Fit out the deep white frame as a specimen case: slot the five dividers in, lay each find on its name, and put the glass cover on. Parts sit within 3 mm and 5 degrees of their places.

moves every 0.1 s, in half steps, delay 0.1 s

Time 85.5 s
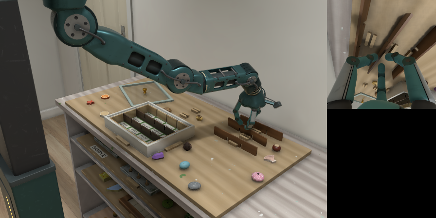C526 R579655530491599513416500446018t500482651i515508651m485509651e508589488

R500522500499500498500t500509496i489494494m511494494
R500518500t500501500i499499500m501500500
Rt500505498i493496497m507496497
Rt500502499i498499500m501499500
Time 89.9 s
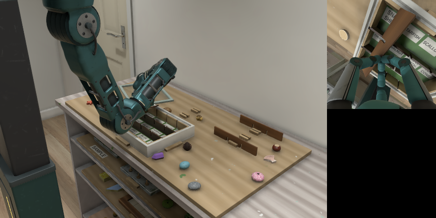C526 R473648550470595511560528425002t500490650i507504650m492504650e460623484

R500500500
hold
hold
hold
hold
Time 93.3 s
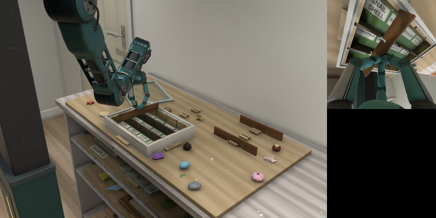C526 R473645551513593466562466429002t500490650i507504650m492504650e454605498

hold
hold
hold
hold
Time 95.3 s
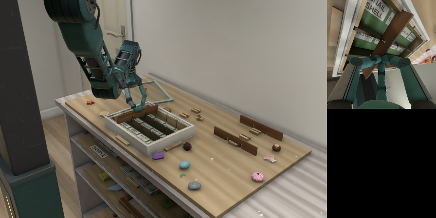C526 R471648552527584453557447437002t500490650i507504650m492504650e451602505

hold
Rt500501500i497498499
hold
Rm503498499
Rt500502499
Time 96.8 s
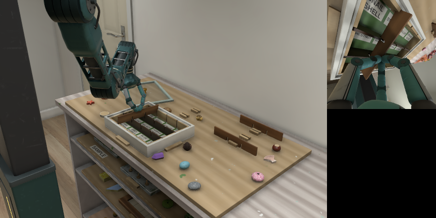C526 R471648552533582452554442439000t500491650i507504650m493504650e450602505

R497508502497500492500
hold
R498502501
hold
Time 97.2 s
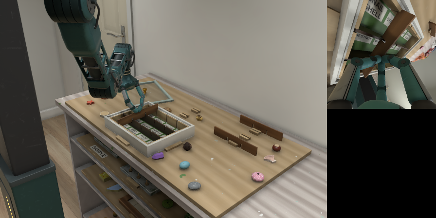C526 R471649552536579451551439440000t500491650i507504650m493504650e448602505

hold
hold
R501502502498500501500
R501504502496500505500
R501508502498500508500
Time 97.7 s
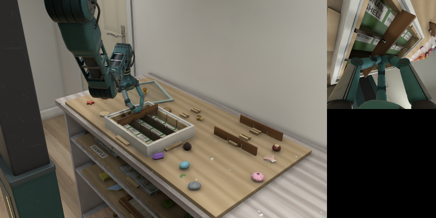C526 R470649552536579451551439440000t500491650i507504650m493504650e448602506

R501510502501500509500
R501512502506500508500
R501516502510500510500
R503518501512500511500
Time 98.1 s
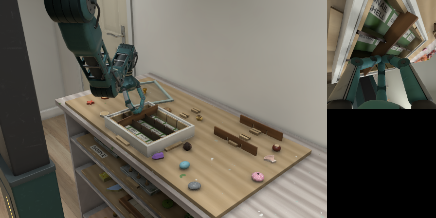C526 R470651553531582451555443439000t500490650i507504650m493504650e450602506

R503518501514500510500
R503518501511500509500
R500514500507500507500
R500508500505500504500
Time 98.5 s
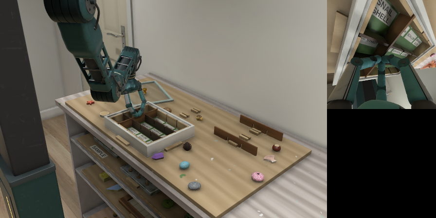C526 R470655553525588459559452435001t500490650i507504651m493504650e451604501

hold
R498506501
hold
hold
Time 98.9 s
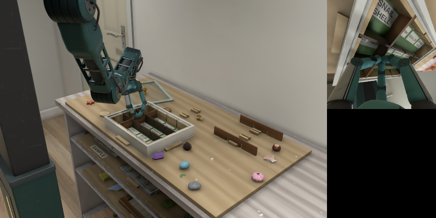C526 R471655553524589461559455433001t500490650i507504650m493504650e451604500

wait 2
R498504501t500501500i498499499m502499499
R498500501t500495501i504502500m496502500
R500498500t500489502i510506502m490506502
R500494500t500488502i512507502m488507502
R503476498m491505502
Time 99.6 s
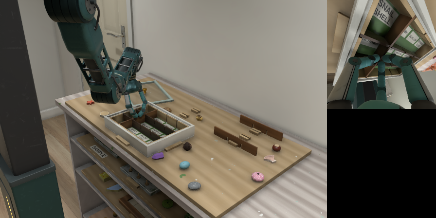C526 R470655553523589461560455434014t500483652i513507651m487507651e451604500

R511460495502504499500
R533460485506516498500
R558468475509528499500
R571482469511534498500
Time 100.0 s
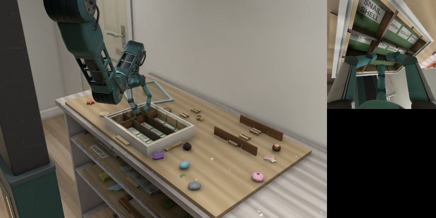C526 R475648551521590462554457427028t500478653i519511653m481511652e453605500

R575494468509536496500
R574500470509534496500
R571500469509534496500
R571500469511534495500
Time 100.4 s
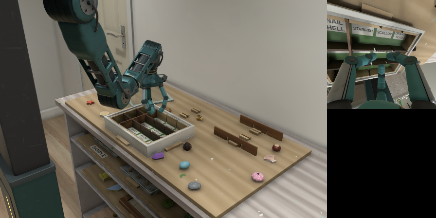C526 R491646544513593464531462413028t500478653i520511653m481511652e458606494

R574500470512534497500
R572500468512534497500
R572498468511534495500
R571498469509534496500
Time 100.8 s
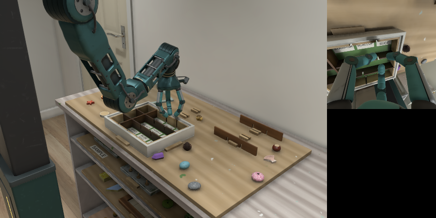C526 R507646537506595471506470405028t500478653i520511653m481511652e464606490

R572500471509534496500
R572500471511534495500
R571500469511534495500
R572500468511534495500
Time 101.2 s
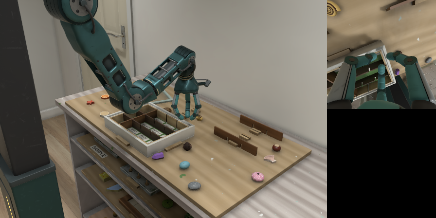C526 R523646530502597477480478405028t500478653i520511653m481511652e469606486

R572500468512534497500
R571498469512534497500
R571498469509534496500
R571500469509534496500
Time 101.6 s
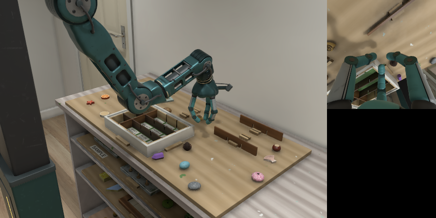C526 R539646523499599486455487412028t500478653i520511653m481511652e476604483

R571500469511534495500
R571500469511534495500
R570502467509534496500
R565510471509530496500
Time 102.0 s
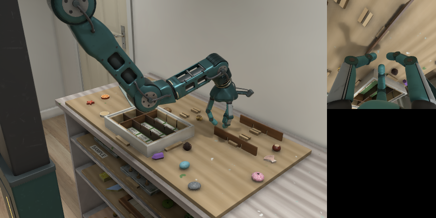C526 R554646517499600494433495426028t500478653i520511653m481511652e483601481

R554522476509526496500
R533528485505516497500
R513526494502506499500
R502516499
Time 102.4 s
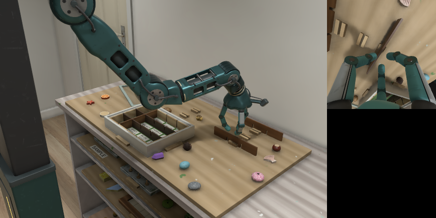C526 R564651512499600499422499437028t500478653i520511653m481511652e489598479

hold
hold
hold
hold
R501510502t500502500i498499500m501499500
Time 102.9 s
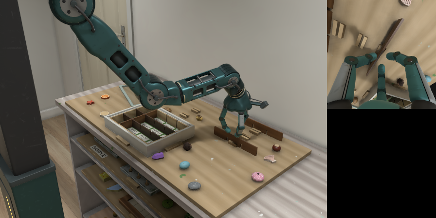C526 R564652512500600500422500438028t500478653i520511653m481511652e489598479

R499522503501500497500t500507497i492495496m508495496
R499528503t500502500i498499500m502499500
R501528502t500504498i495497498m504498498
R501522502t500510496i488493494m512493494
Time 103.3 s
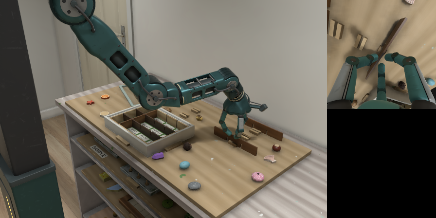C526 R564656513501600500422500437018t500482651i515509651m485508650e488598479

R500516500t500499500i500500501m499500500
R500510500t500504498i494497497m506496497
Rt500505498i494496497m506496497
R500500500t500507497
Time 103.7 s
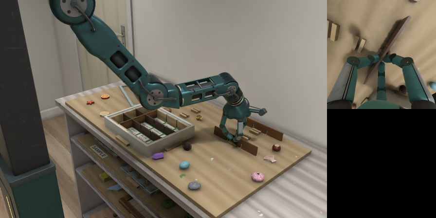C526 R564660513501600500422501437011t500485650i511506650m489506649e488598479

Rm505497498
Rt500506498i495497497m505497498
Rt500510495i490494494m510494494
R500496500t500511495
R500478500t500512494i489494493m511494493
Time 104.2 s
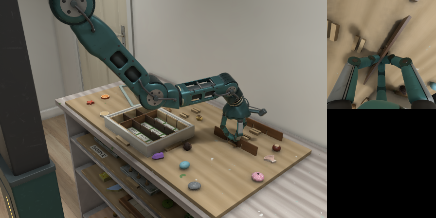C526 R564660513501600500422501437003t500487650i507504648m493504648e488598479

R498454501500498500500
R488430503501494502500i489494493
R474420508503486501500
R456442513504476499500
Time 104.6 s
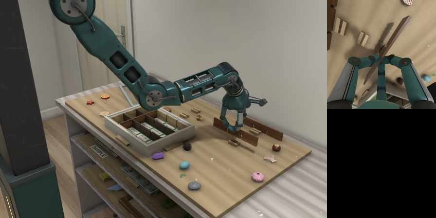C526 R563648513501600501424501435002t500487650i506504648m494504648e487599479

R439474517506468501500
R434492520506464501500
R434498520507462500500
R434500520508462502500
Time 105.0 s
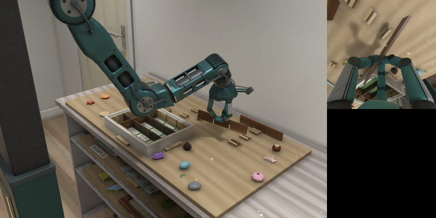C526 R550642517501600505442505419002t500487650i506504648m494504648e481603477

R436500519508464502500
R436500519507464500500
R436502519507464500500
R436502519507464500500
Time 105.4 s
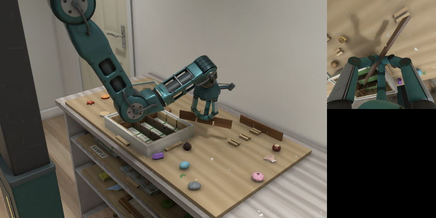C526 R535642522499599511467510406002t500487650i506504648m494504648e473607475

R436500519507464500500
R436500519507462503500
R436500519507462503500
R435500522507464500500
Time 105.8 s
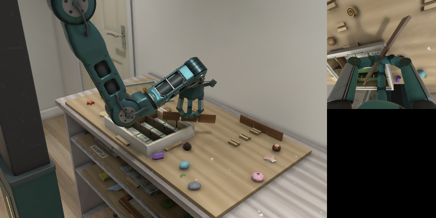C526 R521642526495599515495515401002t500487650i506504648m494504648e467609474

R434500520507464500500
R436500519507464500500
R436500519508464502500
R436500519508464502500
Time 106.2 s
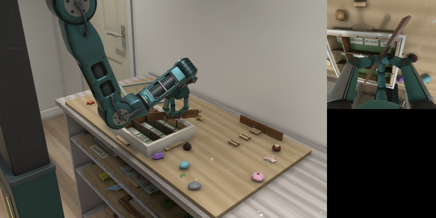C526 R506642531492598519522520405002t500487650i506504648m494504648e461611473

R436500519507464500500
R437500521507464500500
R437502521506464501500
R445512515506468501500
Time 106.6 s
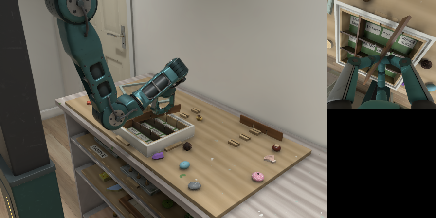C526 R492643536486597521547525416002t500487650i506504648m494504648e457612473

R456520513506476501500
R476524507503486501500
R492524503
R498516501
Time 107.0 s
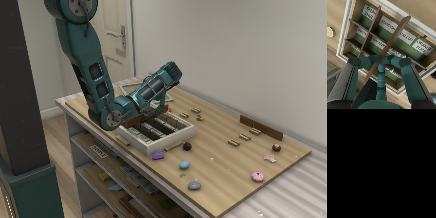C526 R484647538483596521560527425002t500487650i506504648m494504648e455612473

hold
hold
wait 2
R502506496506500506500
R504512495510500508500
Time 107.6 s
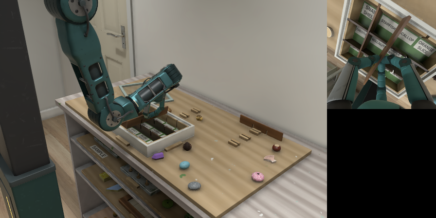C526 R484648538483596521560527425002t500487650i506504648m494504648e454612472

R503510498508500504500
R502506499
R502504499499500498500
R502502499495500496500
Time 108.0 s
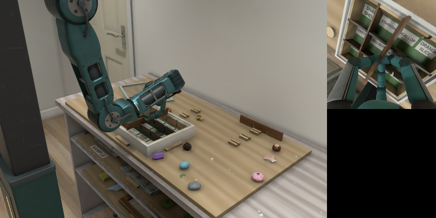C526 R484650538479594526559533426002t500487650i506504648m494504648e454613471

R498502504489500491500
R494502506483502485500
R493504507479500483500
R493506507480500485500
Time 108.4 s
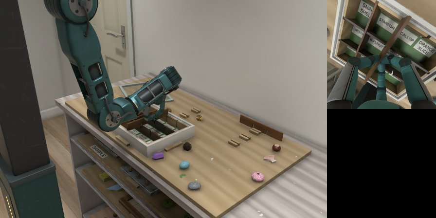C526 R484651538486597519560523424002t500487650i506504648m494504648e453613472

R496506505489500491500
hold
hold
R500500500500500500500
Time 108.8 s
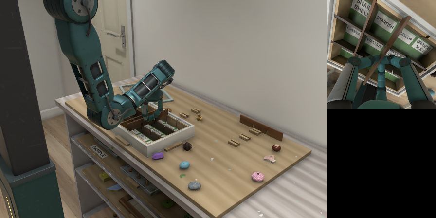C526 R484652539493599509562511422002t500487650i506504648m494504648e453612474

hold
hold
R498510501495500496500
R497518502490500492500
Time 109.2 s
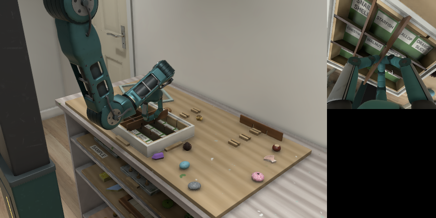C526 R484652539494599509562511422002t500487650i506504648m494504648e453612474

R497524502493500493500
R500524500
R500522500
R500516500
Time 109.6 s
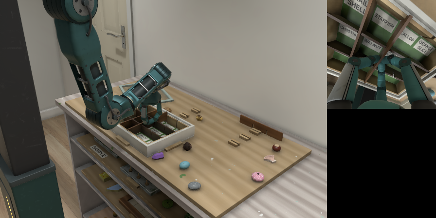C526 R483657539498600505562505422002t500487650i506504648m494504648e452612474

R500510500
R500506500
R500504500
hold
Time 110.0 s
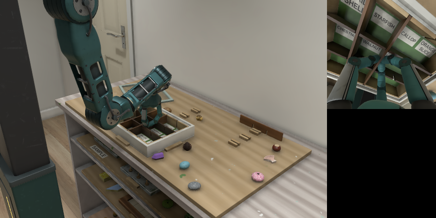C526 R483659539498600505562505422002t500487650i506504648m494504648e452613474

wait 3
Rt500506497i495497497m505497497
Rt500501500i499500500m501500500
Rt500499500i501500500m499500500
Rt500498500i501501500m498501500
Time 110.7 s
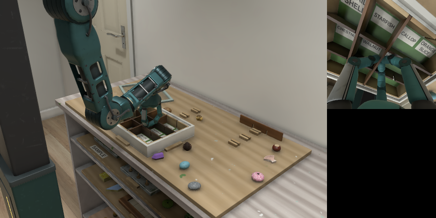C526 R483659539498600505562505422003t500486650i507504648m493504648e452613474

Ri502501500m498501500
Rt500498500i502501500m497502500
R499500498t500498500i503502500m496502501
hold
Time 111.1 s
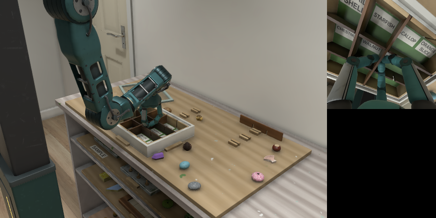C526 R483659539498600505562505422006t500484650i508505648m493504647e452613474

Rt500500499i504502501m495503502
hold
Rt500501500m494503502
Ri504502501m494504502
R500490500m493504502
R500470500i504502502m493504503
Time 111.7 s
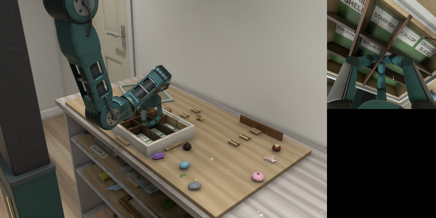C526 R483659539498600505562505422009t500483650i510506647m491505647e452613474

R512446499500504500500i501500501m497502502
R531426499499512498500t500498501i503502502m498501502
R553424500499522496500t500496501i504502502m497502502
R574436498498530494500t500496502i505503503m496502503
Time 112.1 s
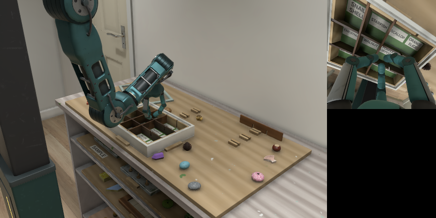C526 R488646539499600505557504418017t500482651i513508649m485508650e455612476

R585448498497534492500t500497501i504503502
R588454498497534492500t500498501m498501501
R588454498497534492500i502501501m498501500
R587454497497534492500
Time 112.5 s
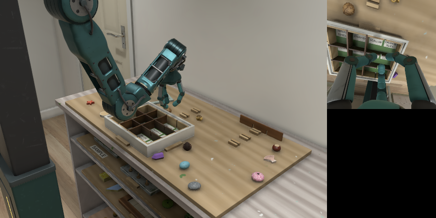C526 R506634538505600502535500406026t500479652i518510652m482510652e464609482

R587454497497536492500
R587454499497536492500
R587454499497534492500
R587454497498534489500
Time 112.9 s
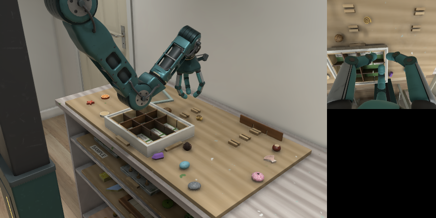C526 R526624538510599498508497400027t500478652i519511652m481511652e475603487

R588454498498536489500
R587454499497534492500
R587454497497534492500
R588454498499534491500
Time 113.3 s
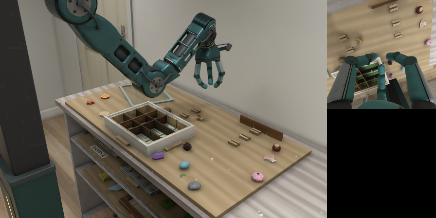C526 R545614537514599493482495402027t500478652i519511652m481511652e487594493

R587454499499534491500
R585454498498536489500
R587454497498536489500
R588452498499534491500
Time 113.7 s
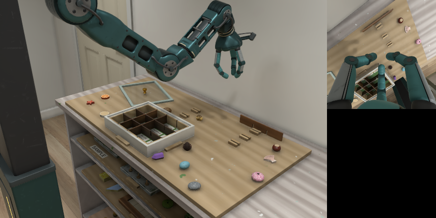C526 R565604536518598487455496411027t500478652i519511652m481511652e498583497

R587452499497534492500
R587454499497534492500
R584458499499532491500
R574462498499528491500
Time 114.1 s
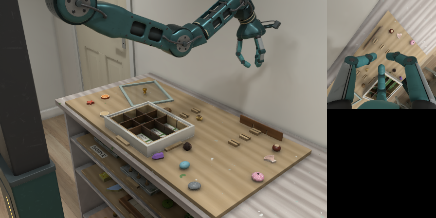C526 R584594535518596480434497425027t500478652i519511652m481511652e508565502

R560468500499524491500
R543478502498518494500
R526486502501510497500
hold
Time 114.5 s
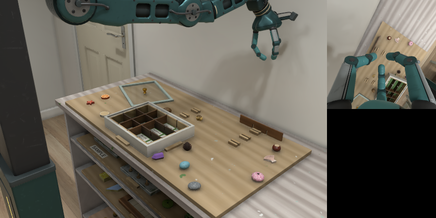C526 R596587535518595475422499437027t500478652i519511652m481511652e515542505

hold
R501502502
hold
hold
